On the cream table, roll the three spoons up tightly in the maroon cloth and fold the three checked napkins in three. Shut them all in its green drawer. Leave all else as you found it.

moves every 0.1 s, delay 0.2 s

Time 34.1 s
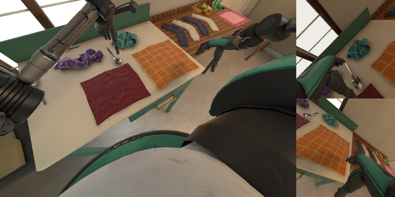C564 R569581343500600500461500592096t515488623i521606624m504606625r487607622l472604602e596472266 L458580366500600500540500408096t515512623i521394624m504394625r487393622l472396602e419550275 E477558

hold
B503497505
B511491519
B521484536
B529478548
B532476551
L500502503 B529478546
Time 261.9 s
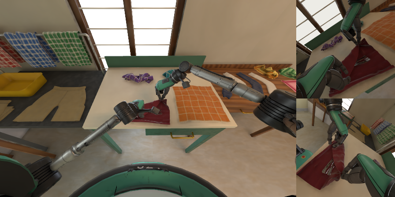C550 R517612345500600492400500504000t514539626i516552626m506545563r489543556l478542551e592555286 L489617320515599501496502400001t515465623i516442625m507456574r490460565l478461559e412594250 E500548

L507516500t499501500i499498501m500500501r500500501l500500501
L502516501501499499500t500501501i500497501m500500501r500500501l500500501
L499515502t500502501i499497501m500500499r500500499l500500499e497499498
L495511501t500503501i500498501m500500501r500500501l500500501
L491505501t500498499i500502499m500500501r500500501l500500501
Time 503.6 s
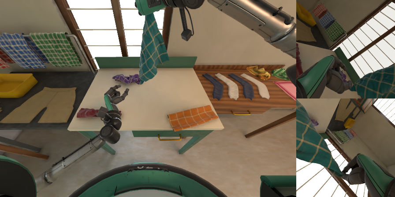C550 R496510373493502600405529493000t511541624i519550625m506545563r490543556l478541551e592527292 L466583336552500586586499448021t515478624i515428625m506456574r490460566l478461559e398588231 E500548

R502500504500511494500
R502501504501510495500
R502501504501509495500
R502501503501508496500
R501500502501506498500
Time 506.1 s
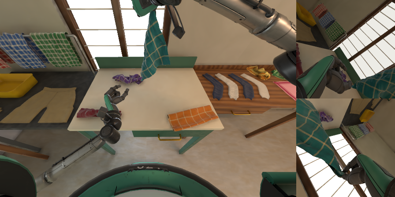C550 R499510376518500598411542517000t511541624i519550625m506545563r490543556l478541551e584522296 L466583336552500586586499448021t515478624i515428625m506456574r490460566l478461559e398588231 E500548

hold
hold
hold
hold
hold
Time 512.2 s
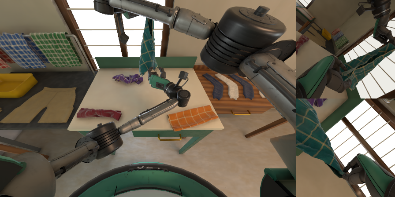C550 R496517387582500557447538576000t511542624i519551625m506545563r490543556l478541551e540517302 L507573364501500600600500499016t515475624i515432625m506456574r490460566l479461560e460583277 E500548

Lt500498500i500503500
Lt500494499i500507499m500500498r500500498l500500498
Lt500497500i500503500m499500500r500500501l500500499
Lt500497499i500503499m499500500r500500501
Lt500502501i500499501m500500501l500500501
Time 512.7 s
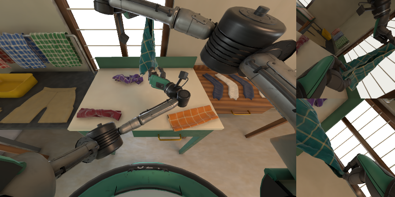C550 R496517387582500557447538576000t511542624i519551625m506545563r490543556l478541551e540517302 L507573364501500600600500499008t515470624i515437625m506456573r490460565l479461559e460583277 E500548

Lt500501500i500501500
hold
Lt501494499i501506498m500500499r500500498l500500499
Lt500500501i499500500m500500501r499500500l501500500
Lt500497499i500503499m500500499r500500499
Lt500494498i501506498m500500497r500500498l500500498
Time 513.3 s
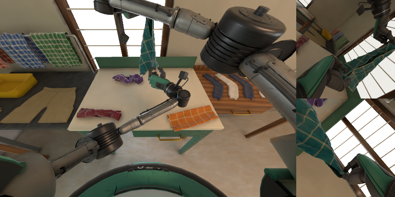C550 R496517387582500557447538576000t511542624i519551625m506545563r490543556l478541551e540517302 L507573364501500600600500499006t515469624i516439625m506457574r490460566l478461559e460583277 E500548

Lt500499500i500499500m500500501r500500501l500500501
Lt500497500i500501500m500500501r500499500l500499500
Lt499502502i499497502m500500502r500500502l500500502
Lt500500501i500499500r500500501l501500500
Lt500501501i500497501l500500501
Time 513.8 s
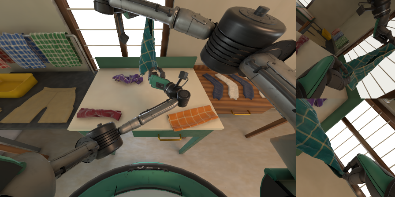C550 R496517387582500557447538576000t511542624i519551625m506545563r490543556l478541551e540517302 L507573364501500600600500499001t515465623i516441624m506457574r490460566l479461559e460583277 E500548

Lt500498499i500501500
Lt500494498i500505499m500500499r500500498l500500499
Lt500498500i500502500m500500501r500500499l501500500
Lm500500501
Lt500497499i500503499m500500499r500500499l500500499
Lt500501501i500501501m500499500r500500501l500501500
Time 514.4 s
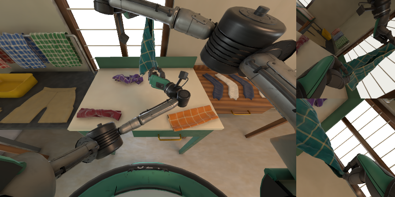C550 R496517387582500557447538576000t511542624i519551625m506545563r490543556l478541551e540517302 L507573364501500600600500499000t515462623i516443624m506457574r490460566l479461559e460583277 E500548

Lt500497499i500502499m500500499r500500501l500501500
Lt501494498i501505498m500500498r500500498l500500498
Lt500501500i500499500m500500501r499500500l500499500
Lt500502501m500500501r500500501
Lt500500501i500499500r500500501
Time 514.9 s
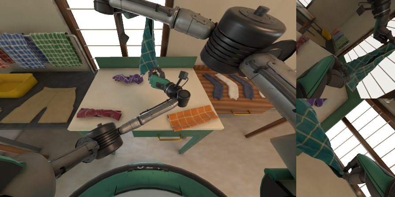C550 R496517387582500557447538576000t511542624i519551625m506545563r490543556l478541551e540517302 L507573364501500600600500499000t515460623i516445624m506456573r490460565l479461558e460583277 E500548

Lt501494498i501505498m500500498r500500498l500500499
Lt501489496i501509497m500500497r500500497l501500497
Lt500498500i500500501m500500501r500500501l500500501
Lt500499500i500497501m500500502r500500502
Lt500494498i500502499m500500501r500500501l500500501
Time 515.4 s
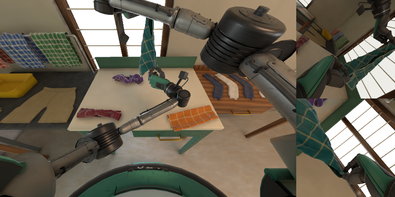C550 R496517387582500557447538576000t511542624i519551625m506545563r490543556l478541551e540517302 L507573364501500600600500499000t515460624i516445624m506456572r490460564l479460557e460583277 E500548

Lt501490497i501508497m500500497r500500497l501500497
Lt501490497i501510497l501500497
Lm500500497r500500497
Lm500500497r500500497l501500498
Lt501489496m500500497l501500498
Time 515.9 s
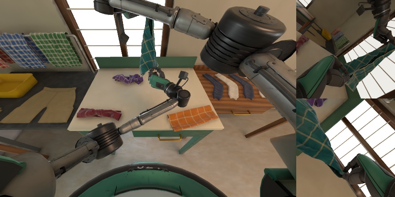C550 R496517387582500557447538576000t511542624i519551625m506545563r490543556l478541551e540517302 L507573364501500600600500499000t515458624i516444625m506456572r490460563l479461557e460583277 E500548

Lm500500497r500500497l500500498
Lm500500497r500500497l500500498
Lm500500497l500500498
Lm500500497r500499498l500499498
Lm500500497
L499500500r500499499l500499499
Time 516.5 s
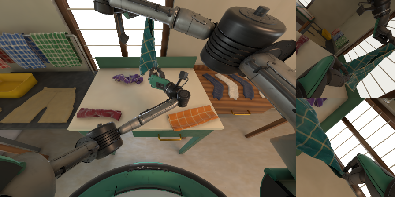C550 R496517387582500557447538576000t511542624i519551625m506545563r490543556l478541551e540517302 L507573364501500600600500499000t515459624i516444625m507456566r490460559l479460553e460583277 E500548

R502500499501500502500 L497499500502502500500m500499498r500499499l500499499
R504500498501499504500e509497501 L495498500504505500500e483503504
R505500497501498505500 L493497500506508500500r499499499l500499499e474502507
R505500497502498505500 L491497500506509500500r499499499e471502506
R505500497502499505500 L491497500506510500500e471503502
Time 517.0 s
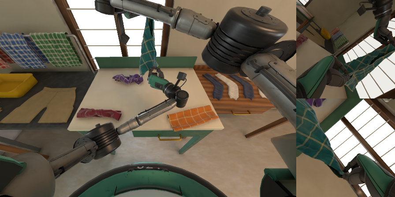C550 R497517387582501557446536576000t511542624i519551625m506545563r490543556l478541551e541517302 L506572364504497600600500496000t515459624i516444625m507455563r490459557l478459551e457584277 E500548

R506501497502499505500 L490497500507510501500r500498499
R506501496502499506500 L489496500508510501500
R507501496502499507500 L489496500508511501500
R508501496501499508500 L489495500507512501500
R508502496501499508500 L487495501508512502500
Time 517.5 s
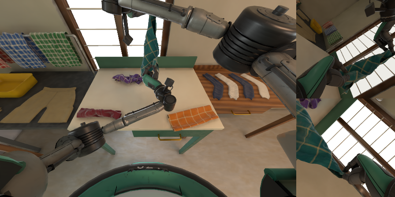C550 R499517385580507560441528576000t511542624i519551625m506545563r490543556l478541551e548517303 L502570364521486597598502479000t515459624i516444625m507455563r490457556l478458551e443585278 E500548

R508502496502499509500 L486494501508513503500
R508503496502499509500 L486493501509513504500
R509503496502499509500 L486493501509513505500
R509503495501500509500 L486493501509513506500
R509504495501500509500 L486493501508514507500
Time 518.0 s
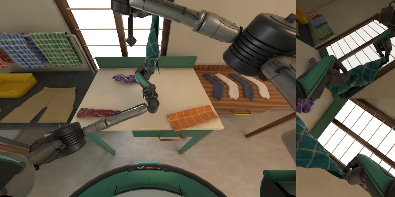C550 R503519384577516562437518575000t511542624i519551625m506545563r490543556l478541551e556520303 L497568364540476588592509461000t515459624i516444625m507455563r490457556l478458551e425584277 E500548

R508504495501500509500 L487492501508514509500
R509504496502501509500 L487492501508513510500
R508503496501501509500 L487492502509513511500
R508504496501501509500 L486493502508513512500
R509504495501501509500 L486492502508513512500
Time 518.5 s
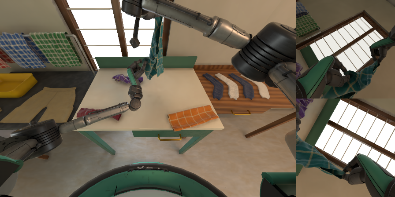C550 R507521381573527562434504575000t511541624i519551625m506545563r490543556l478541551e563523303 L491563364564470571576529442000t515459624i516444625m507455563r490457556l478458551e408577276 E500548

R509505495501501510500e514505497 L486492501507513513500
R509505495501501511500 L487492501507514513500
R509504495501501511500 L487490502506513514500
R509505495501501511500 L487491502506513515500
R509505495501501511500 L487490502506512516500
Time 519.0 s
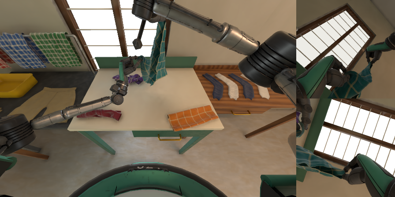C550 R511524379569537562435493576000t511541624i519551625m506545563r490543556l478541551e570527301 L485561364582477552556549433000t515459624i516444625m507455563r490457556l478458551e395566275 E500548

R509506495500501511500 L488491501506511516500
R509506495500502511500 L488491501506510517500
R508506495500502511500 L488491501505509518500
R509506495500502511500 L488491501505508518500
R508506494500502511500 L489491500505506518500
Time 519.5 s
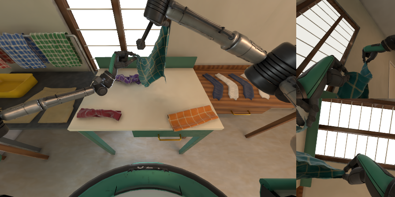C550 R516528376561550561440479577000t511541624i519551625m506545563r490543556l478541551e576532300 L479557364595499530522569431000t515459624i516444625m507455563r490457556l478458551e387553274 E500548

R509507494500503511500 L491491500504505519500
R508507494500503512500 L492490499503504519500
R509507494501503512500 L491490500503504519500
R509508494500503513500 L491491500502503519500
R508509493500503513500e512508493 L491492500501501519500
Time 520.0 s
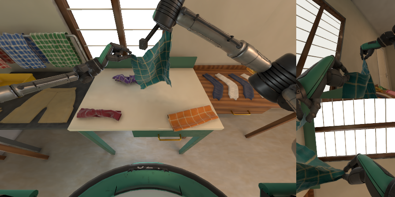C550 R520532373552561559449467580000t511541624i519551625m506545563r490543556l478541551e581537297 L473553364594529521491576435000t515459624i516444625m507455563r490457556l478458551e382540273 E500548

R508509493500503513500 L492492499500499519500
R508510493500504513500 L492493499499496518500
R507510493499504513500 L494493498499493517500
R506509494499504512500 L495494498499492515500
R505508494500503511500 L496495499498491513500
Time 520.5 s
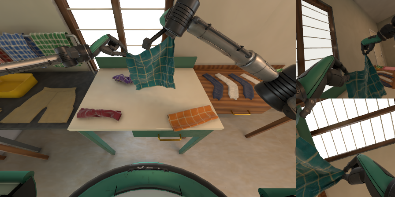C550 R523536370542571557461457581000t511541624i519551625m506545563r490543556l478541551e587542293 L469551364581554520469571437000t515459624i516444625m507455563r490457556l478458551e379527270 E500548

R504508494500503510500 L497496499498490511500
R504508495499503510500 L498496499498488510500
R504507495499503509500 L499496499498488509500
R503508495499502509500 L500496499498488508500
R503507496499502508500 L500497499497488507500
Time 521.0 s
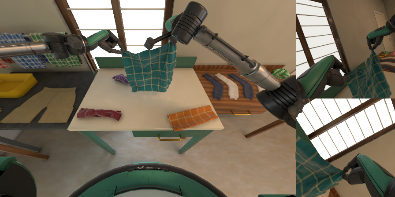C550 R525541367530578554475451584000t512541624i519551625m506545563r490543556l478541551e590547290 L466549364563572530464561429000t515459624i516444625m507455563r490457556l478458551e379513266 E500548

R502507496499503508500 L500498499497489506500
R501506496499503507500 L500498499498489505500e510479499
R501506496499502507500 L500498499498490505500e508486500
R501505497499502506500 L500498499498490505500
R501505497500502506500 L501498500498491504500
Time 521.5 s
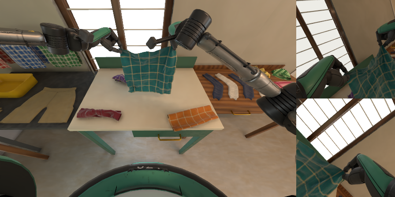C550 R526545364519584552487450586000t512541624i519551625m506545563r490543556l478541551e592551288 L465548364545580539474554420000t515459624i516444625m507455563r490457556l478458551e383499265 E500548

R501503498500501504500 L502499499499494502500
L501499500499497501500
hold
hold
hold
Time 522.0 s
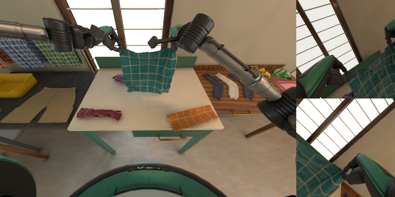C550 R526547363513585551493450586000t512541624i519551625m506545563r490543556l478541551e593553286 L465547364536583542482550415000t515459624i516444625m507455563r490457556l478458551e386494265 E500548

hold
hold
hold
hold
hold
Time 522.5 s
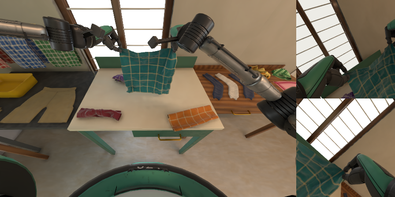C550 R526547363513585551493450586000t512541624i519551625m506545563r490543556l478541551e593553286 L465547364536584542482550415000t515459624i516444625m507455563r490457556l478458551e387493265 E500548

hold
hold
hold
hold
hold
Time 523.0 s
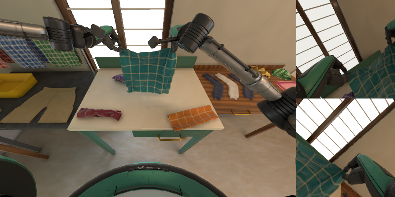C550 R526547363513585551493450586000t512541624i519551625m506545563r490543556l478541551e593553286 L465547364536584542482550415000t515459624i516444625m507455563r490457556l478458551e387493265 E500548

hold
R501503502500500501500 L501503501e497508503
R503507505500499502500e505500496 L501507503500499501500e497512506
R504509506500499503500 L501510504501498502500
R504509506500498503500 L502510504501498502500
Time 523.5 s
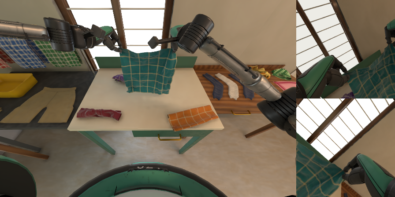C550 R526548364513585551493450586000t512541624i519551625m506545563r490543556l478541551e593553286 L465548364536584542482550415000t515459624i516444625m507455563r490457556l478458551e386494266 E500548

R504510504499498503500 L502511503501498501500e499511508
R504511503499498503500 L502511502500498501500e498513508
R503511502500499503500 L501512501500498501500e498513507
R503511502500499502500 L501512501e499511506
R503511500500499501500 L501512500501499501500e498512505
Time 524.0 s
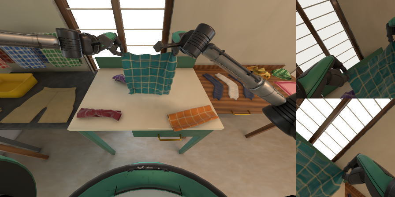C550 R528553366507586550493450587000t512541624i519551625m506545563r490543556l478541551e596555283 L465554366531584543483550415000t515459624i516444625m507455563r490457556l478458551e385500270 E500548

R503511499500499501500 L502511499e497513504
R501511495 L501512495e496514502
R500511491 L500512491e494514499
R500510487 L500510487500500500500e492515496
R499510485 L500510486e491517495
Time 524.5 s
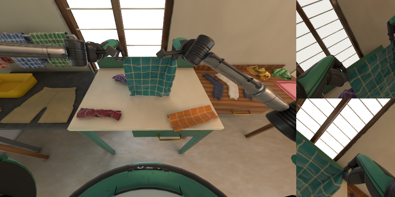C550 R529559365504586550493450586000t512541624i519551625m506545563r490543556l478541551e599557279 L466560365530584544484550415000t515459624i516444625m507455563r490457556l478458551e384506272 E500548

R499511486 L500511485e491519494
R500511487 L500511487e491519494
R500512487 L500512487e492517494
R500511487 L500511487e495511495
R500512487 L499512487
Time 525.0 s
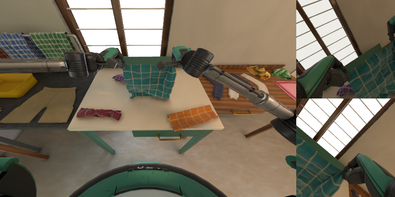C550 R529565359504586550493450586000t512541624i519551625m506545563r490543556l478541551e601559276 L466566358530584544484550415000t515459624i516444625m507455563r490457556l478458551e380515269 E500548

R500512487 L500512487
R500511487 L500511488
R500511488 L500511487
R500511488 L500511488
R500511488 L500511488
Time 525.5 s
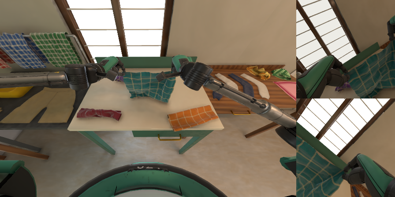C550 R529570353504586550493450586000t512541624i519551625m506545563r490543556l478541551e604561271 L466571353530584544484550415000t515459624i516444625m507455563r490457556l478458551e377520267 E500548

R500510488 L500510488
R500510489 L500510488
R500509489 L500509489
R500509490 L500509490
R500509491 L500509491
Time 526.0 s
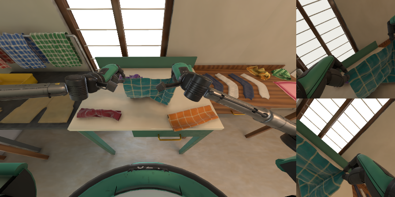C550 R529576346504586550493450586000t512541624i519551625m506545563r490543556l478541551e606563267 L465577346530584545484550415000t515459624i516444625m507455563r490457556l478458551e376524264 E500548

R500508491 L500508491
R500508491 L500508491
R500507492 L500507492
R500506493 L500507493
R500505494 L500506494
